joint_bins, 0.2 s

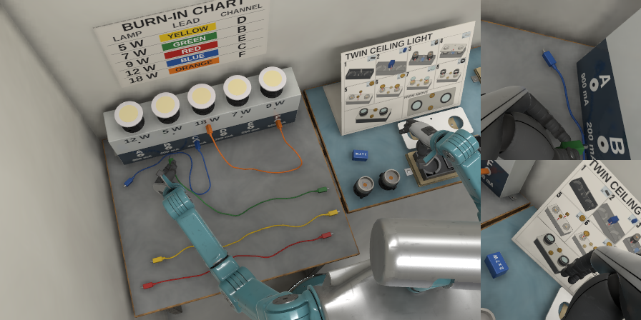R joints 24 33 -8 132 29 -105 27, 443 -271 154, -8 0 -100, 100 0 -8, 96, tips 15 -12 123, 21 106 124, 4 106 125. L joints 27 13 20 84 15 -64 106, 617 424 55, 83 -40 -39, -1 -71 71, 2, tips 17 -34 124, 16 -57 126, 6 -45 63. Torso joints 281. Base. Camera 63 342 1445, 35 -9 -93, -27 -96 -1

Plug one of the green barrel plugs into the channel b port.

128 128 128 128 128 128 128 255 128 128 128 128 128 128 128 128 128 135 128 126 116 126 134 127 0 127 131 130 127 125 130 128 128 128 128 128 128 128
